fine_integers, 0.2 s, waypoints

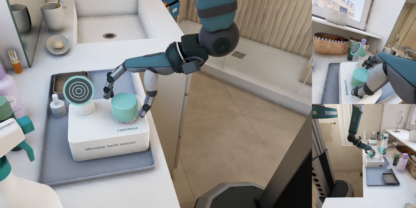R 518 -17 969, 40 29 -87, 83 -53 20, 71, tips 15 4 124, 24 89 125, 6 90 125. Base. Camera 498 416 1344, -8 -75 -66, -100 7 4
51794,-1665,96850,-25841,-15037,-7821,7055,1519,427,12435,2440,8949,12499,619,9014,12519,0,0,0

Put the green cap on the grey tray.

51753,-1685,96652,-25884,-14761,-8190,7023,1519,424,12434,2435,8953,12496,617,9078,12536,2,0,1
